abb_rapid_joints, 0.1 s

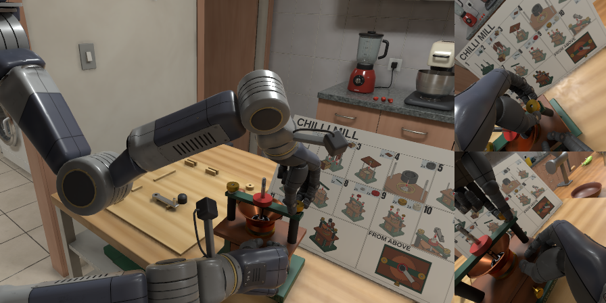R joints 66 -19 -62 99 37 -32 16, 512 -36 988, 44 80 -41, 88 -48 1, 0, tips 19 34 124, 17 55 124, 6 44 73, -10 40 64, -21 40 58. L joints -46 52 17 67 -45 -94 48, 570 -32 1066, -1 -1 -100, -88 -48 1, 18, tips 16 -30 124, 23 -64 125, 6 -63 125, -10 -40 64, -21 -39 58. Torso joints 702. Base. Camera 269 -473 1392, 31 86 -40, 94 -33 3
T_ROB_R: MoveAbsJ [65.7,-19.0,-61.8,98.6,37.4,-32.0,15.7], vmax, fine, tool0;
T_ROB_R: g_MoveTo 0.0;
T_ROB_R: Set_thumb [18.6,34.3,123.8];
T_ROB_R: Set_index [17.3,54.8,123.7];
T_ROB_R: Set_middle [6.3,43.8,72.8];
T_ROB_R: Set_ring [-9.7,40.1,64.4];
T_ROB_R: Set_little [-21.5,39.5,58.4];
T_ROB_L: MoveAbsJ [-45.7,51.9,17.4,66.8,-45.0,-93.7,48.3], vmax, fine, tool0;
T_ROB_L: g_MoveTo 18.1;
T_ROB_L: Set_thumb [16.2,-30.4,124.2];
T_ROB_L: Set_index [23.2,-64.0,125.0];
T_ROB_L: Set_middle [6.1,-63.0,124.7];
T_ROB_L: Set_ring [-9.6,-39.9,64.0];
T_ROB_L: Set_little [-21.0,-39.0,57.8];
Set_torso [701.9];
Set_base [0.0,0.0,0.0];

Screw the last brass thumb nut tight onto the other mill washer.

T_ROB_R: MoveAbsJ [66.3,-18.6,-62.4,97.4,36.7,-32.1,16.0], vmax, fine, tool0;
T_ROB_R: g_MoveTo 3.2;
T_ROB_R: Set_thumb [15.5,33.3,124.0];
T_ROB_R: Set_index [15.4,60.0,125.3];
T_ROB_R: Set_middle [6.3,43.8,72.9];
T_ROB_R: Set_ring [-9.8,40.5,64.0];
T_ROB_R: Set_little [-21.3,39.5,58.5];
T_ROB_L: MoveAbsJ [-43.1,46.8,19.6,76.8,-29.5,-86.3,19.7], vmax, fine, tool0;
T_ROB_L: g_MoveTo 3.1;
T_ROB_L: Set_thumb [15.2,-35.8,122.1];
T_ROB_L: Set_index [22.9,-62.6,124.5];
T_ROB_L: Set_middle [6.1,-60.7,123.8];
T_ROB_L: Set_ring [-9.7,-39.9,61.1];
T_ROB_L: Set_little [-20.0,-39.0,55.0];
